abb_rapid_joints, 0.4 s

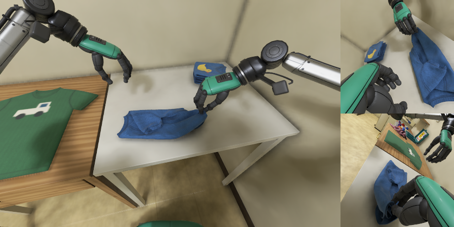R joints 93 59 -79 104 122 -62 -53, 489 -115 92, -1 17 -98, 1 98 17, 0, tips 15 44 122, 22 56 126, 4 52 124, -13 49 122, -28 51 109. L joints 80 46 -44 88 97 -88 -37, 563 177 161, -1 -3 -100, -26 97 -3, 35, tips 15 -22 124, 21 -72 126, 4 -72 126, -13 -72 122, -27 -74 110. Torso joints 165. Base. Head 0 34. Camera 186 0 405, 67 0 -74, 0 -100 0
T_ROB_R: MoveAbsJ [92.5,59.3,-78.5,104.0,121.7,-62.2,-53.3], vmax, fine, tool0;
T_ROB_R: g_MoveTo 0.0;
T_ROB_R: Set_thumb [15.2,44.2,122.0];
T_ROB_R: Set_index [21.6,55.5,125.8];
T_ROB_R: Set_middle [4.2,52.2,123.7];
T_ROB_R: Set_ring [-12.6,48.7,122.0];
T_ROB_R: Set_little [-27.7,51.0,109.2];
T_ROB_L: MoveAbsJ [80.5,45.8,-43.9,87.9,97.3,-88.3,-37.5], vmax, fine, tool0;
T_ROB_L: g_MoveTo 34.9;
T_ROB_L: Set_thumb [14.5,-22.2,124.1];
T_ROB_L: Set_index [20.9,-72.0,125.6];
T_ROB_L: Set_middle [3.8,-72.1,125.5];
T_ROB_L: Set_ring [-12.6,-72.5,121.5];
T_ROB_L: Set_little [-27.1,-74.3,109.5];
Set_torso [165.2];
Set_base [0.0,0.0,0.0];
Set_head [0.0,34.5];

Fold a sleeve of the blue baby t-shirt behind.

T_ROB_R: MoveAbsJ [96.8,56.0,-79.6,104.1,120.6,-62.8,-47.9], vmax, fine, tool0;
T_ROB_R: Set_thumb [17.0,59.6,115.0];
T_ROB_R: Set_index [20.1,42.1,120.8];
T_ROB_R: Set_middle [4.4,49.4,122.3];
T_ROB_R: Set_ring [-12.6,49.1,122.0];
T_ROB_R: Set_little [-27.6,51.0,109.2];
T_ROB_L: MoveAbsJ [81.2,34.0,-46.9,75.5,97.7,-84.9,-48.4], vmax, fine, tool0;
T_ROB_L: g_MoveTo 34.7;
T_ROB_L: Set_thumb [14.7,-21.9,124.2];
T_ROB_L: Set_index [20.9,-72.1,125.6];
T_ROB_L: Set_middle [3.8,-72.2,125.5];
T_ROB_L: Set_little [-27.0,-74.5,109.5];
